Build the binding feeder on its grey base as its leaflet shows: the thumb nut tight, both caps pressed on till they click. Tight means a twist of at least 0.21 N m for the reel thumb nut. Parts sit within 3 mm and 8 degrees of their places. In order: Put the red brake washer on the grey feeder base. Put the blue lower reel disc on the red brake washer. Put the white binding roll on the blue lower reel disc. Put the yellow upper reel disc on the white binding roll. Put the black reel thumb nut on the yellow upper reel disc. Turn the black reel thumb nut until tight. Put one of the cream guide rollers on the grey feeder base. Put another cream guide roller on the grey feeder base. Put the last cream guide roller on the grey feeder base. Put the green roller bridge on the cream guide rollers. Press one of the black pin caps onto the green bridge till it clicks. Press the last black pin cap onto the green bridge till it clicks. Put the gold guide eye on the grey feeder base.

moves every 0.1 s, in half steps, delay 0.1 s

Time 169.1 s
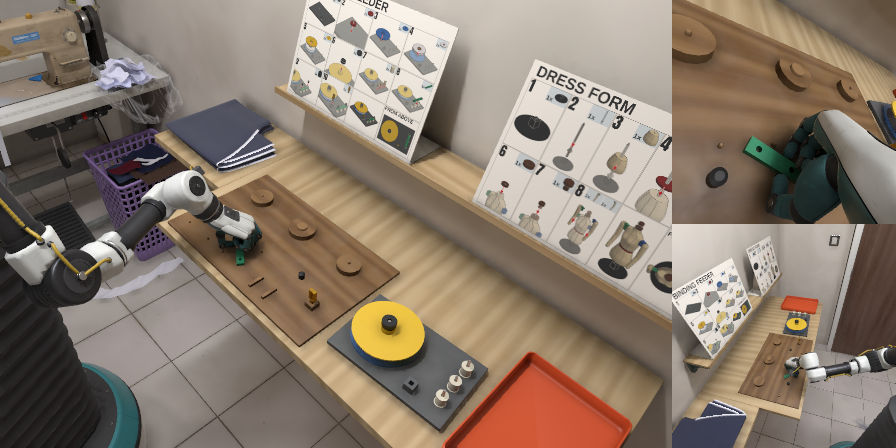C541 R458724485500600500598500517009t517529607i518564608m506543574r490540566l479539560e393675410

Rt500503500i501495500
Rt500500499i500498499
Rt501503498i501496498m500500498r500500498l500500498
R498496501t501506496i501494496m500500497r500500497l501500497
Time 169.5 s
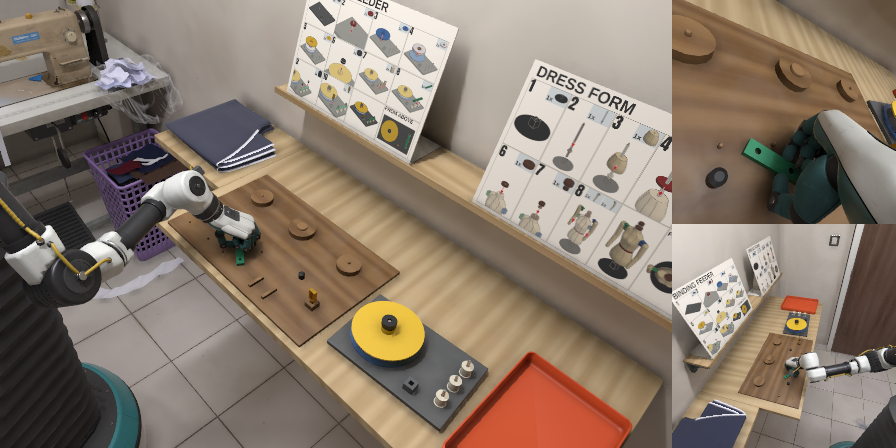C541 R458724485500600500598500517007t517530607i518560608m506543574r490540566l479539560e393675410

R498480501t500507497i501494496m500500497r500500497
R498460501t500508497i501491496m500500497r500500497l501501497
R498430501t500507497m500500497r500500497
R498410501m500500497r500500497l500500498
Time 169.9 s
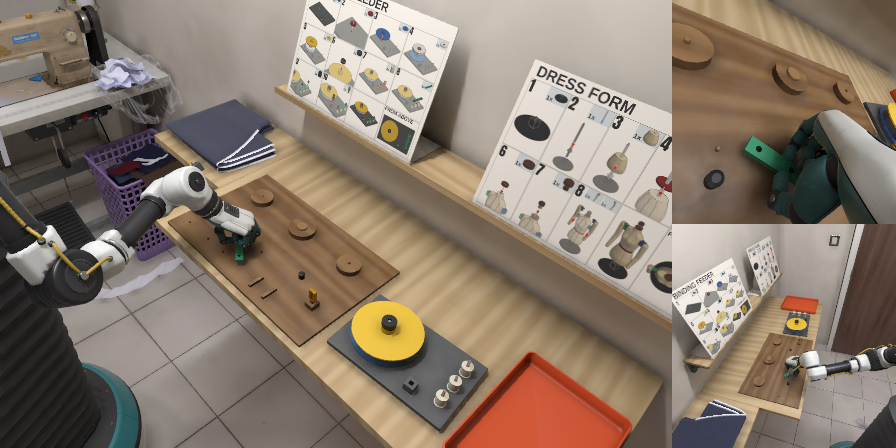C541 R458720485500600500598500517005t518532607i518560608m506543570r490540562l479540556e395674409

R498410501m500500497r500500497l500500498
R498428501
R498458501498500501500m500500497r500501497l500501498
hold
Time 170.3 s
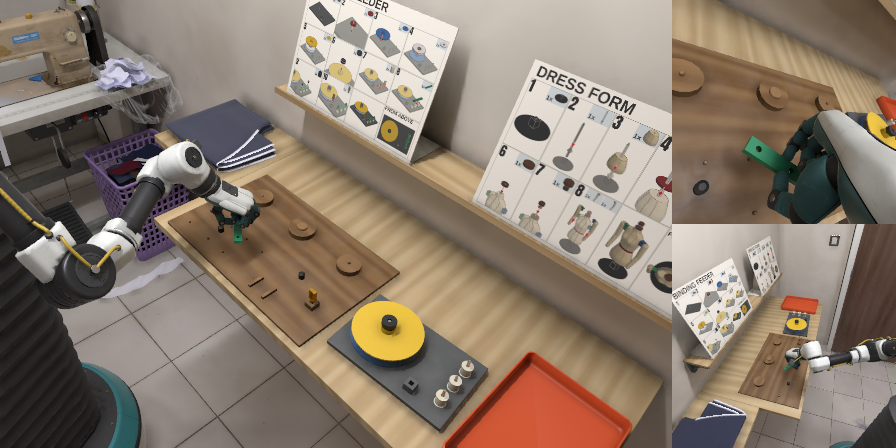C541 R458705485500600500598500517005t518532607i518560609m506544566r490540559l479540553e402668406

hold
Rm500501498r500501499l500501499
hold
B500499500
Ri502490495r499501499l500500499 B499496499
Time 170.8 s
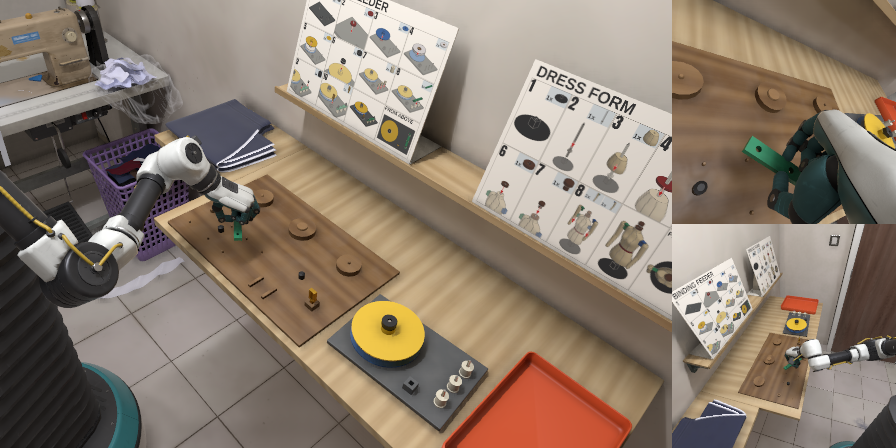C541 R458704485500600500598500517005t518532607i518560609m506544563r490542557l478542552e404667406

B498491497
R500498500 B497485496
B497480495
B496476493
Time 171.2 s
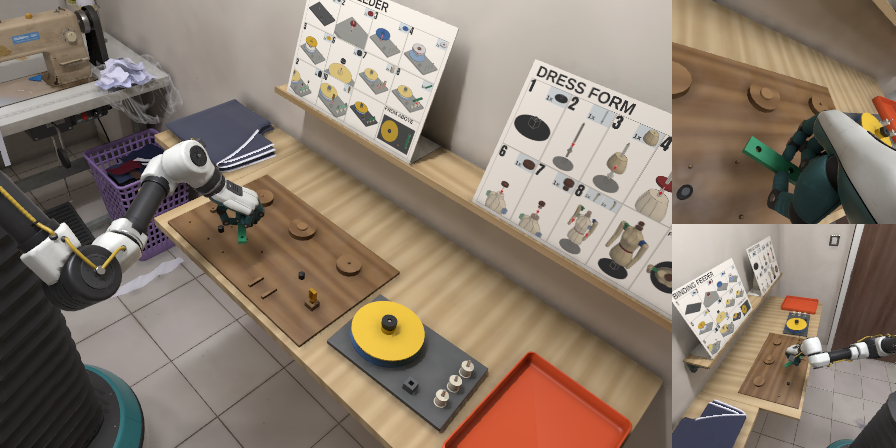C541 R462704481500600500599500517005t518532607i518560609m506545563r490542556l478542551e406667403

B495472492
B494467491
B493464490
B493461489
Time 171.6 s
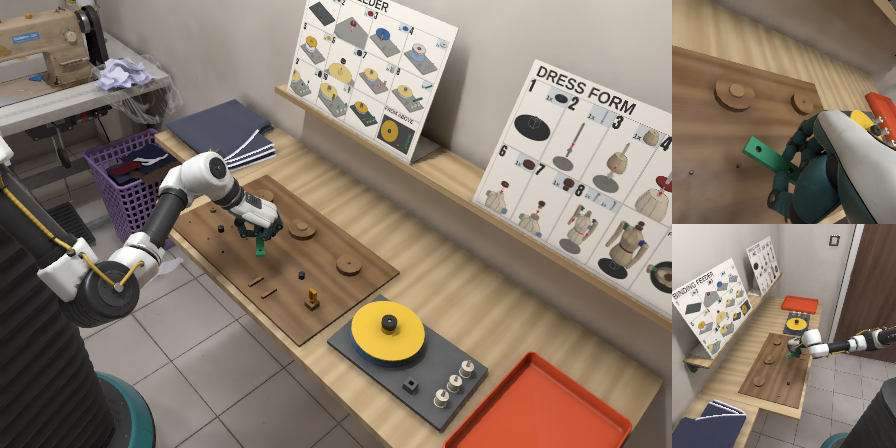C541 R474704471500600500599500514005t518532607i518560609m506545563r490542556l478541551e416667395

B492458489
B492455488
B491454487
B491453487
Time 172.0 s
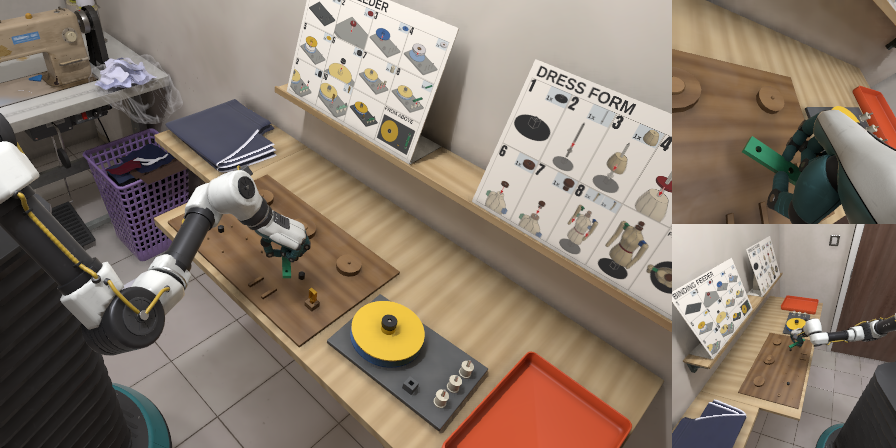C541 R490704456500600500599500511005t518532607i518560609m506545563r490542556l478541551e429667383

B491452487
B491452487
B491453487
B491453487
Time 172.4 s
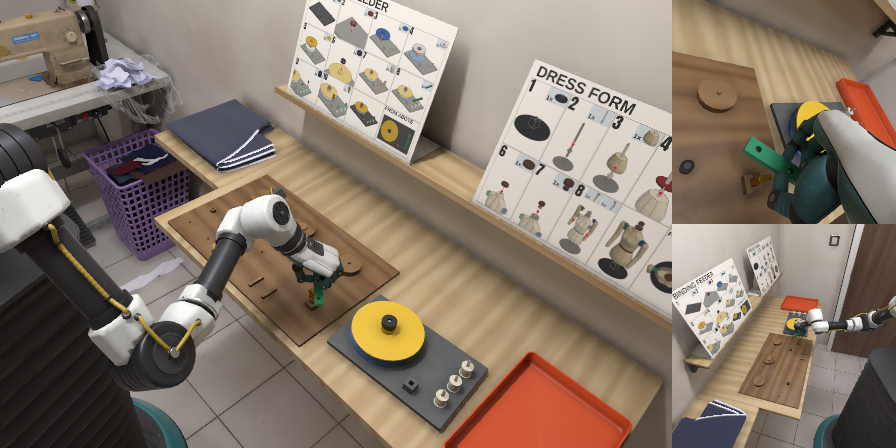C541 R508704439500600500600500507005t518532607i518560609m506545563r490542556l478541551e444668368

B492455487
B492458488
B492460489
B493463490
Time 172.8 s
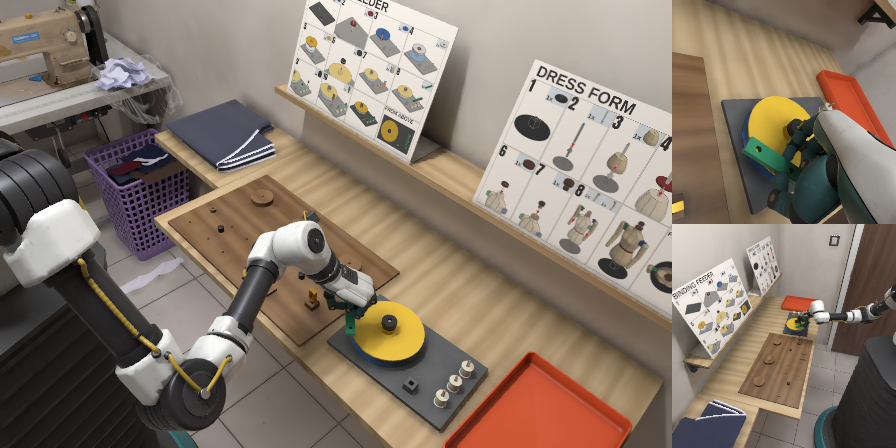C541 R522704424500600500600500504005t518532607i518560609m506545563r490542556l478541551e457668353

B494467491
B495471492
B495475493
B496479494
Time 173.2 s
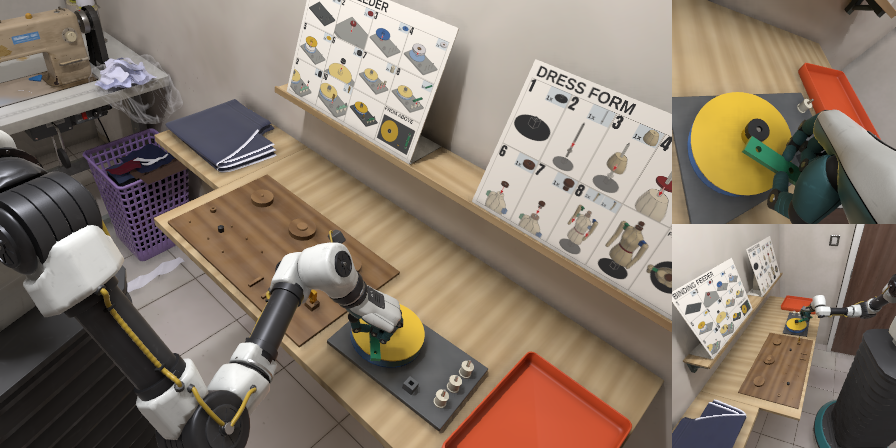C541 R535704409500600500600500501005t518532607i518560609m506545563r490542556l478541551e467668342

B497484496
B498489497
hold
hold
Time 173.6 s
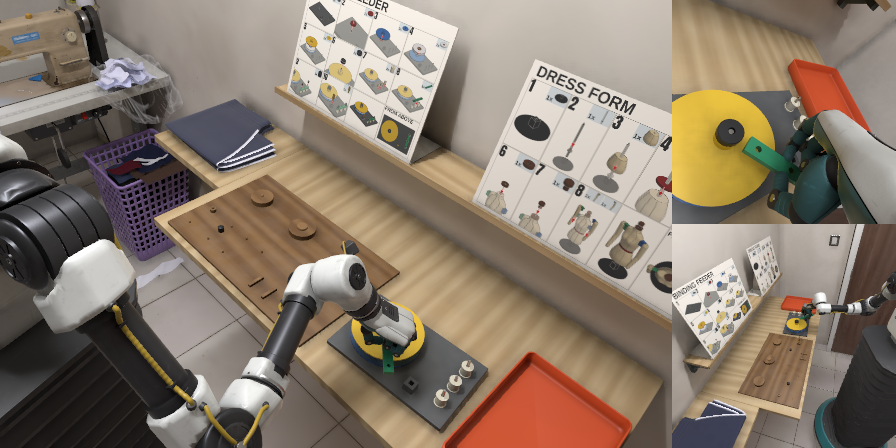C541 R540704403500600500600500500005t518532607i518560609m506545563r490542556l478541551e472668336

hold
hold
hold
hold
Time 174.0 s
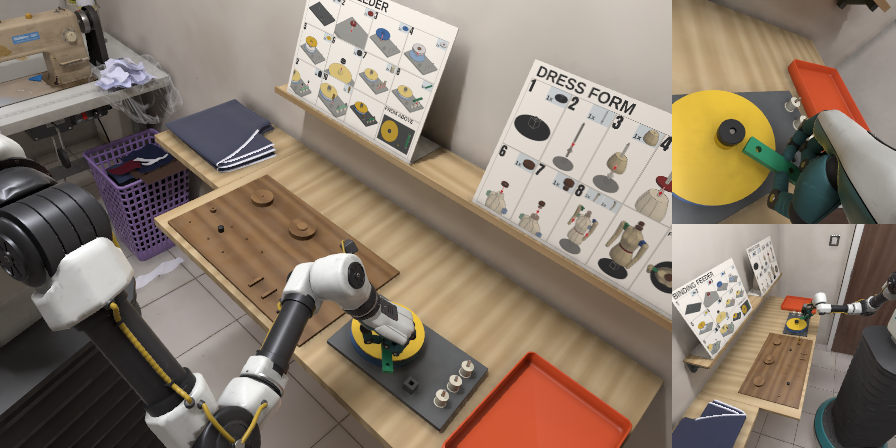C541 R539704404500600500600500500005t518532607i518560609m506545563r490542556l478541551e472668336

hold
hold
hold
R517496497500512500500
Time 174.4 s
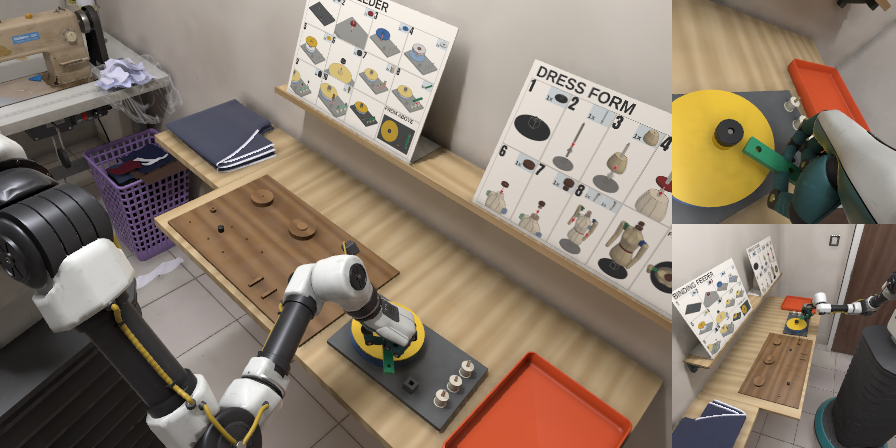C541 R540704404500600500600500500005t518532607i518560609m506545563r490542556l478541551e472668335

R539496492499522498500
R557496486499532498500
R563498485501536497500
R566498486501540497500
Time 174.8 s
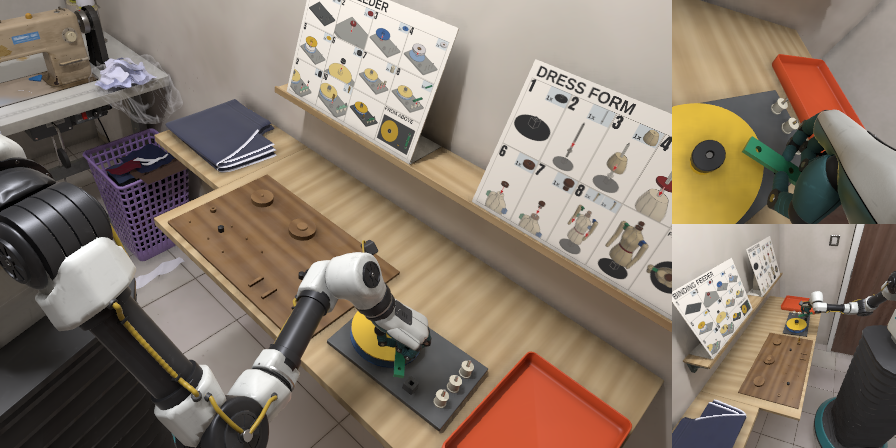C541 R547704402500600500599500485005t518532607i518560609m506545563r490542556l478541551e474668340

R565496484499540498500
R565494484499540498500t499506497i502490494r500501500
R566496483501540497500
R566496483500540496500
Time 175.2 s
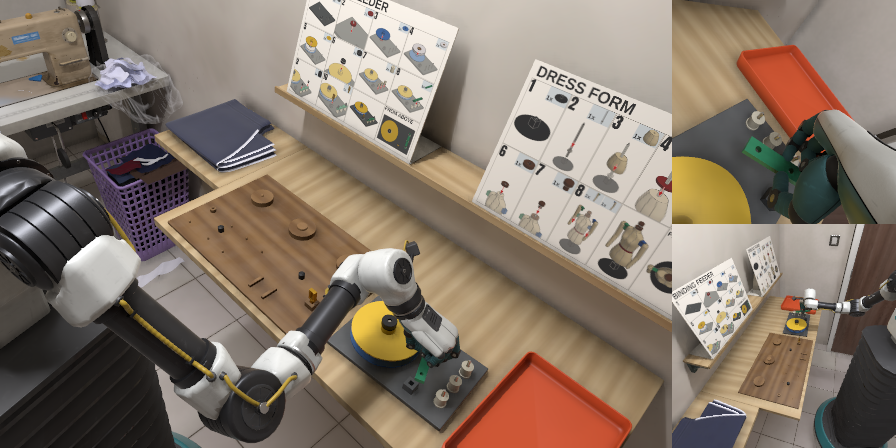C541 R561704399501600500591499459005t518532607i518560609m506545563r490543556l478541551e479667351

R565498484498538497500
R555504487499532498500
R542514490501526497500
R522526494
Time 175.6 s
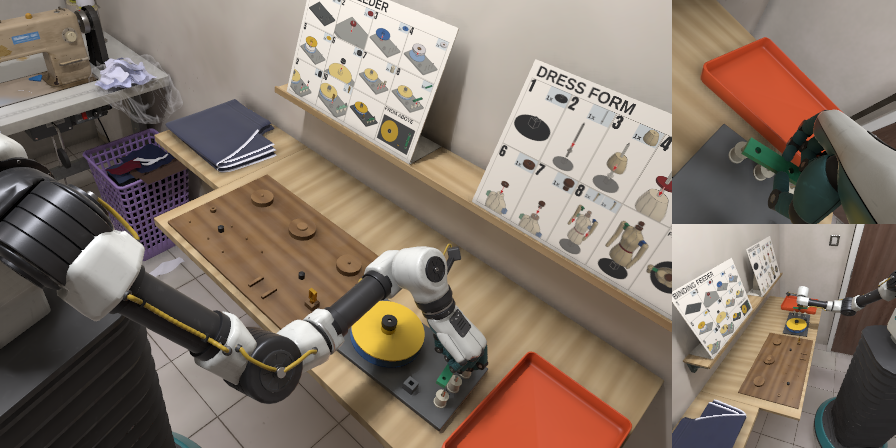C541 R573705396501600500579499439005t517532607i518560609m506545563r490543556l478541551e484664364

R508530498499506498500
R497522499
hold
hold
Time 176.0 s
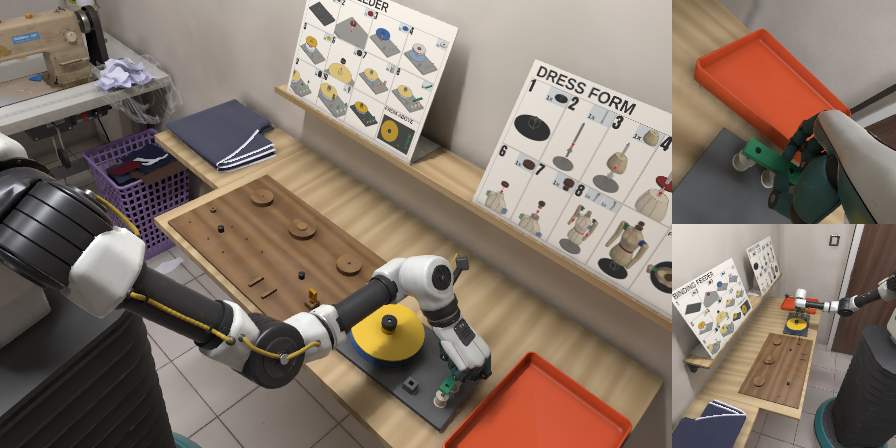C541 R575710396502600499576498436005t517532607i518560609m506545563r490543556l478541551e485663370

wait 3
R497494499
R496494498
hold
hold
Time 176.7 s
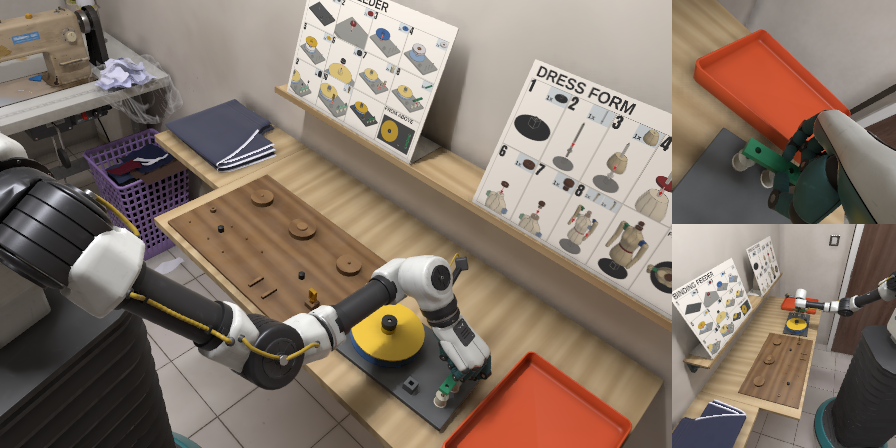C541 R575710396502600499577498436005t517532607i518560609m506545563r490543556l478541551e484663370

hold
R500496500502504499500
R500498500501508497500
R498502501
R496504500
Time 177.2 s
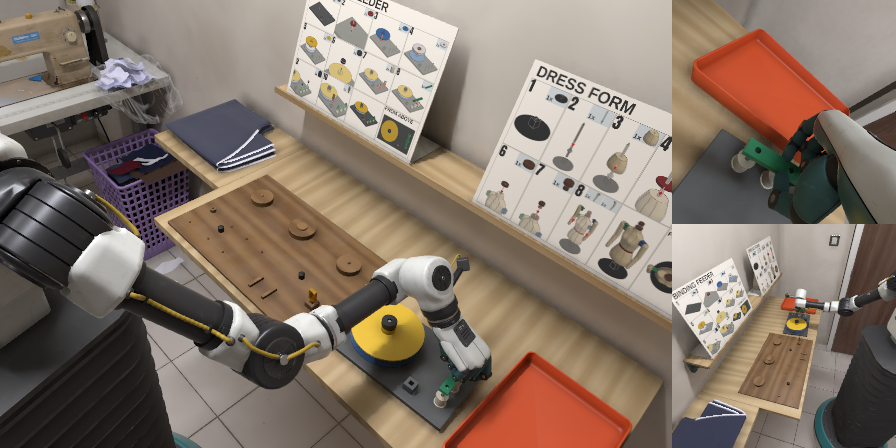C541 R575710395503600500575498434005t517532607i518560609m506545563r490543556l478541551e485663370

R497504499
R497504499
R497506499
R497508499
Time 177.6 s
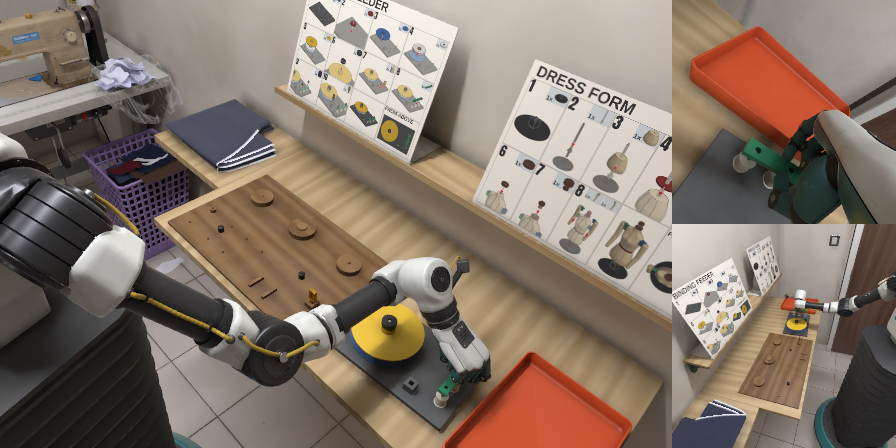C541 R575712396503600499574497433005t517532607i518560609m506545563r490543556l478541551e484663371

R497506499
hold
hold
hold
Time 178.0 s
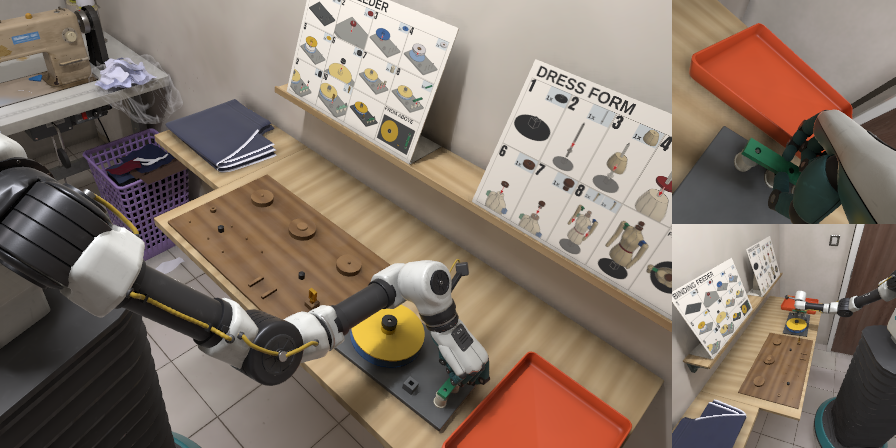C541 R575714395503600499574497433006t517531607i518560608m506545563r490543556l478541551e484663372

R496506500
R496514500t500505498i501492496
Rt500502499i500497498
Rt500499500i500501500
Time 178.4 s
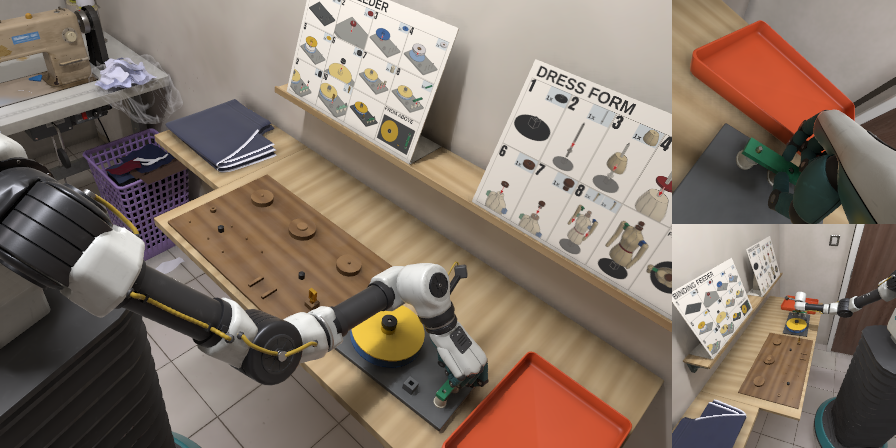C541 R575716396503600499574497433006t517531607i518560609m506545563r490543556l478541551e484664372

Rt500496500i500503500
R499494498t500494500i500505500
Rt499491500i499510499m500499505r500498503l501499504
Rt500496499i499507499m500500506r500497504l500499503
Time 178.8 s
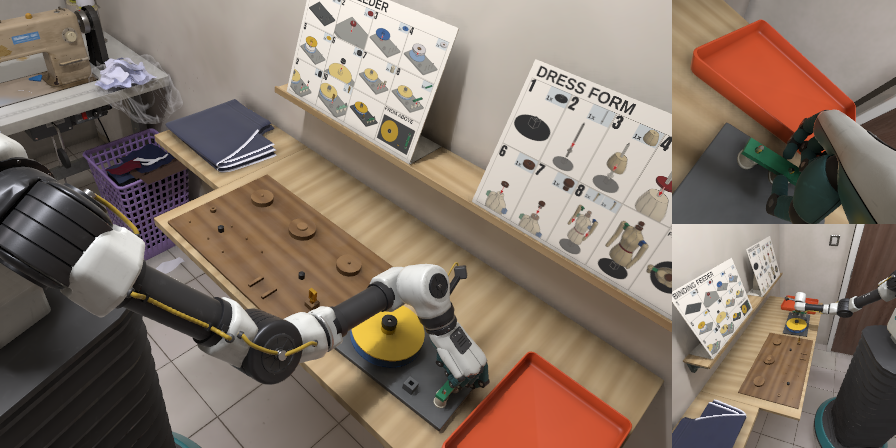C541 R575716396503600499574497433013t517526607i518564609m506544563r490543556l478541551e484664372

Rm500500507r500498507l501498506
R496482500m500500506l500499503
R494458501t500501500i500499500m500499505r500500504l500500503
R485440511500496500500t500501500i500498500r500500503l501500503
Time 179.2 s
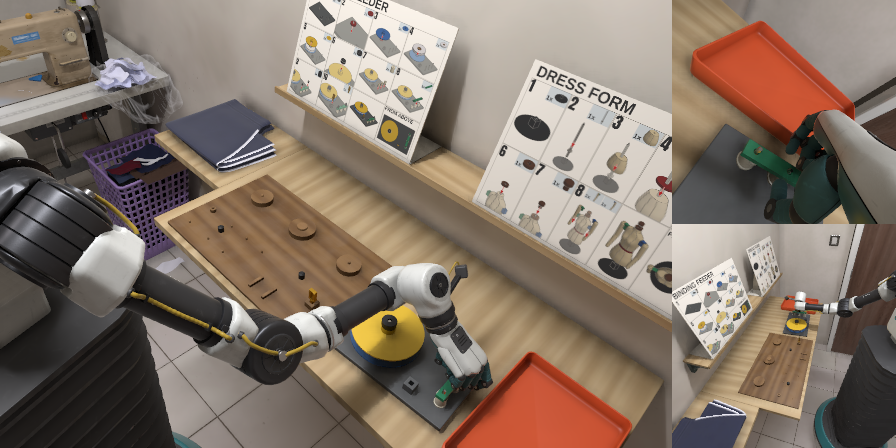C541 R575714396503600500574497433018t517524606i517570608m506544572r490540563l478539557e484663372

R470436524500490500500t500504499i501496499m500500499r500500501l501500501
R452450541500474500500t500501500i500499500m500500501r500500502l501500501
R436472553500452500500i500501500r500500501l500500501
R424492564499436503500
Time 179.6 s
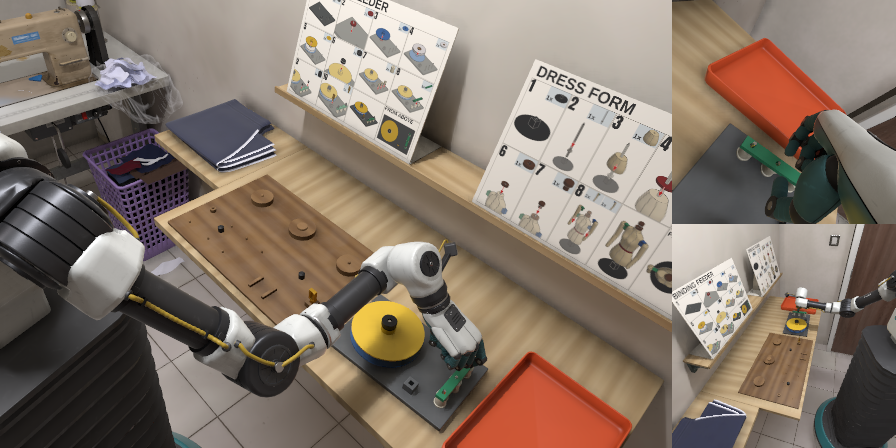C541 R571705400504600500579497438014t517526606i517567607m506543573r490540565l479539558e483665368

R414500575499430503500
R410502581499432503500
R409502582500432500500
R409504582500432500500
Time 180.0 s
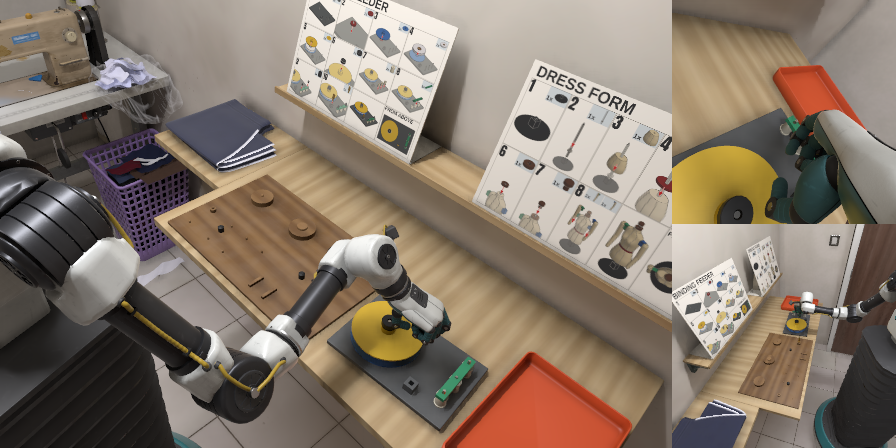C541 R553705415503600500598497483016t517525606i517569607m506543574r490540566l478539559e474672361

R409504582501432502500
R407504583499432503500
R407502583499432503500
R407504583499432503500
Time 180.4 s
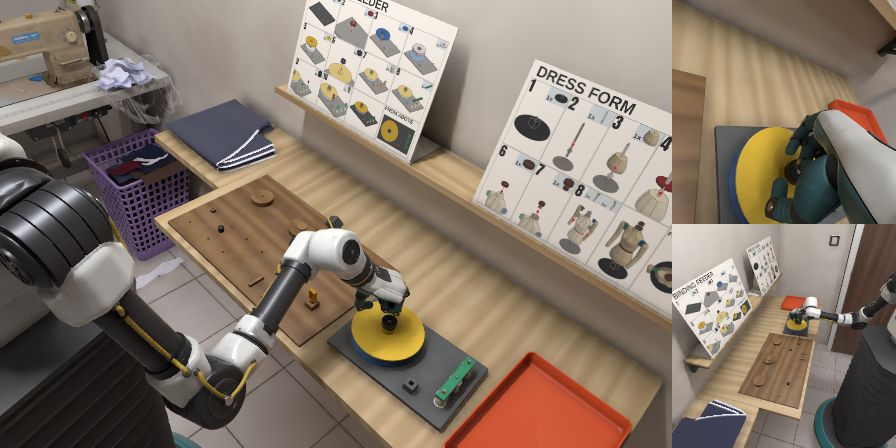C541 R538705428502600501598498522016t517525606i517569607m506543574r490540566l478539559e463678361

R409504582501432502500
R409504582500432500500
R409502582500434500500
R407504583499432503500
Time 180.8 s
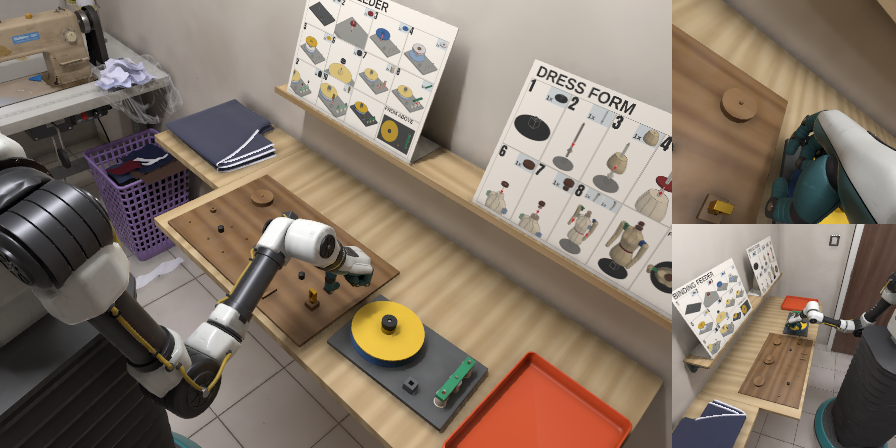C541 R518707445501600501575499566016t517525606i517569607m506543574r490540566l478539559e453682368

R407504583499432503500
R418512574501440502500
R436530557500452500500
R459544537500470500500
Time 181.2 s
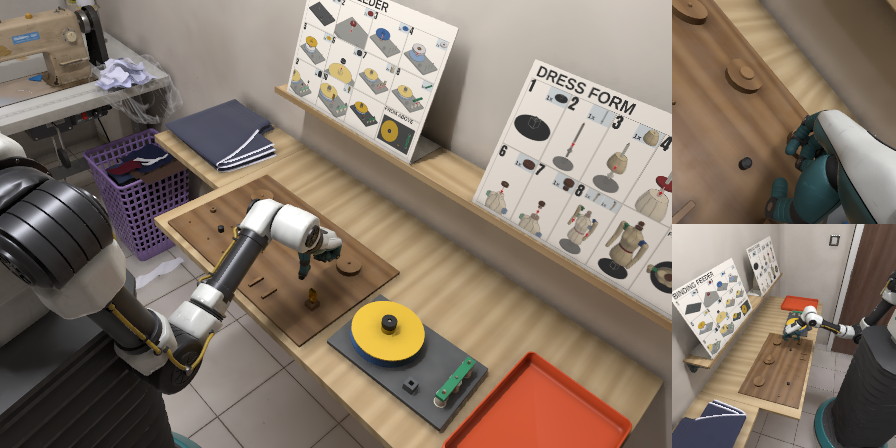C541 R501709460500600500542499591016t517525606i517569607m506543574r490540566l478539559e444683378

R479550516500486500500
R493540504501496502500
R498522497
R499504498
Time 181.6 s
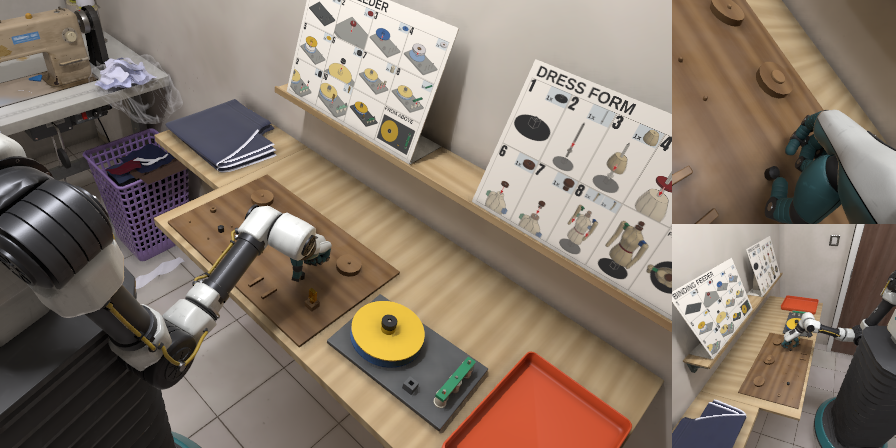C541 R497718463500600500533500595016t517525606i517569607m506543574r490540566l478539559e441683381

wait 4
R498498501
hold
hold
hold
R497512499
R497526499499500498500t500505500i500495500
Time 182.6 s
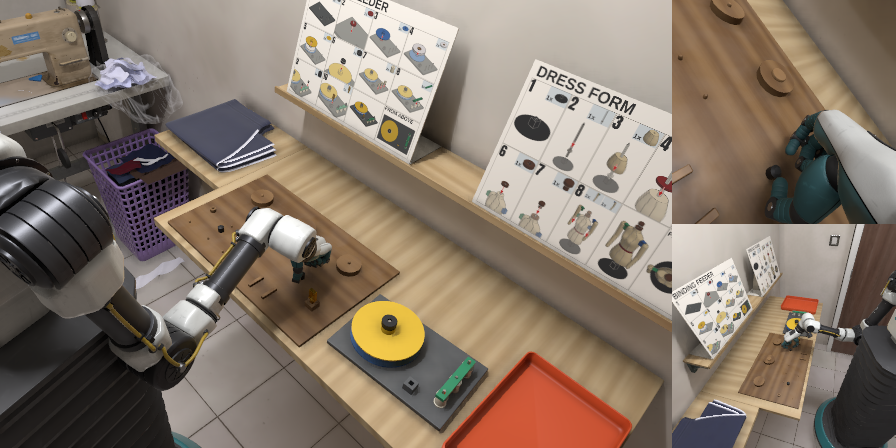C541 R497718463500600500533500594016t517525606i517569607m506543574r490540566l478539559e441683380

R496526498
R497512499i501495500
Ri501495500
Ri500495500
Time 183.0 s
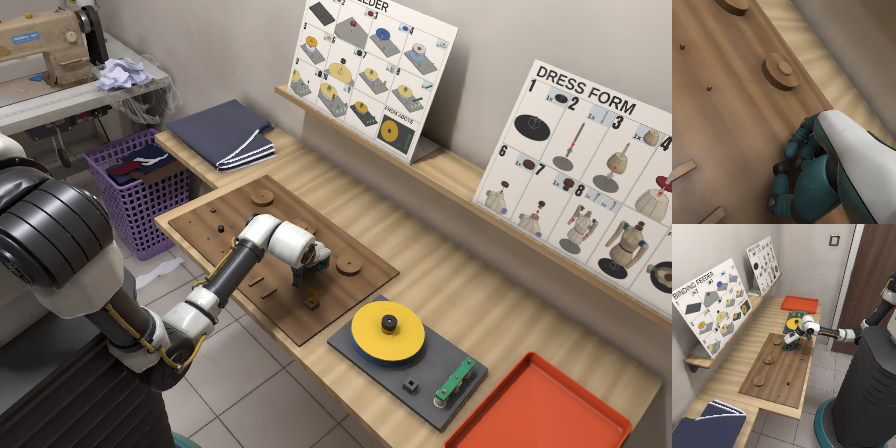C541 R497722463500600500533500594009t517529606i518564608m506543574r490540566l478539559e440684380

Rt500502500i500495500
Rt500503500i500495500
Rt501504500i501495500
Rt500500499i500499499
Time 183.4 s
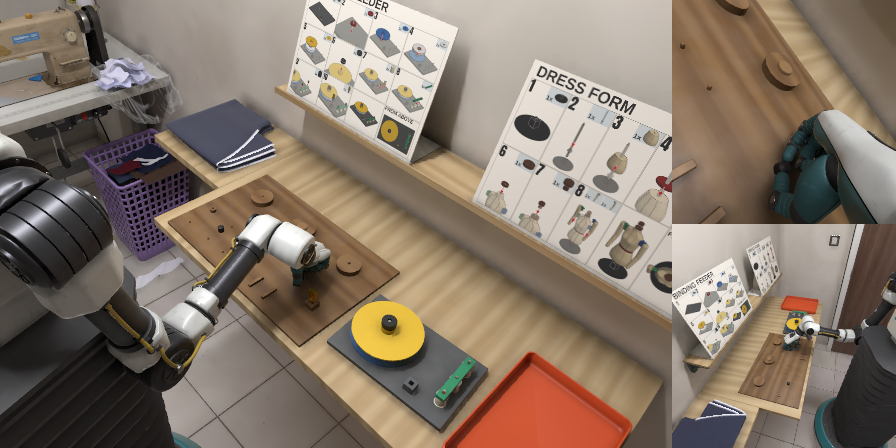C541 R497723463500600500533500594004t517532607i518559608m506543574r490540566l478539559e440684380

Rt501502498i501497497m500500498r500500498l501500499
R500488500t501505497i501495496m500500497r500500497l501500497
R500470500i501496498m500500497
R503454498i501495498m500500497r500500497l501500497
